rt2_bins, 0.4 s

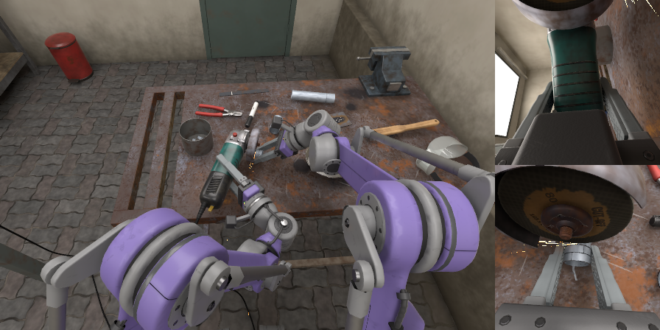R 547 -71 17, 24 66 -71, 94 -34 0, 36. L 457 37 88, 83 56 -1, -3 3 -100, 60. Camera 32 -5 665, 59 -4 -80, -7 -100 0

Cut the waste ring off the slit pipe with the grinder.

0 128 128 128 128 128 128 254 127 127 127 128 128 129 96
